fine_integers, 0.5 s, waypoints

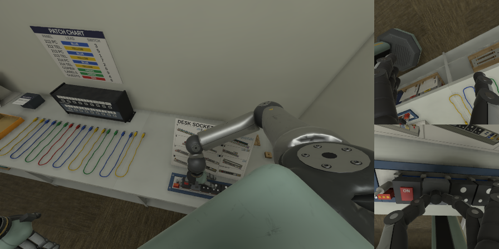R 314 -208 67, -3 -5 -100, -53 -85 5, 16, tips 0 -19 144, 23 93 137, 0 15 146, -23 91 138. L 401 383 210, -1 -1 -100, 96 26 -1, 126, tips 0 76 145, 23 -74 147, 0 -74 147, -23 -74 147. Base. Head -30 50. Camera 122 -37 839, 56 -32 -77, -50 -87 0
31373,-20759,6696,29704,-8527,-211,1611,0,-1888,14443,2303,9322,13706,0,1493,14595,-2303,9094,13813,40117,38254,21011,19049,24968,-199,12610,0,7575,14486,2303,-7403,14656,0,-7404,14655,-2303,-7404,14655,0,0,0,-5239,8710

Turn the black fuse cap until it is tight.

31270,-20729,6641,20839,-22984,-571,154,0,-564,13967,2303,8400,14269,0,-202,13853,-2303,7947,14465,40099,38234,21027,19054,24979,-194,12610,0,7575,14485,2303,-7410,14652,0,-7410,14652,-2303,-7410,14652,-5,-3,-2,-5236,8709
